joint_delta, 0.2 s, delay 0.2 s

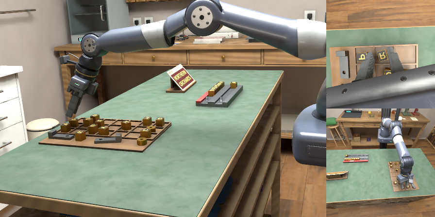R joints -9 80 16 5 58 167, 830 138 917, 41 14 -90, 34 -94 1, 30. Torso joints 541. Base. Camera 13 1096 1243, 45 -86 -26, -89 -45 -6

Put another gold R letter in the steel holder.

R502508511507482495500 B500500500
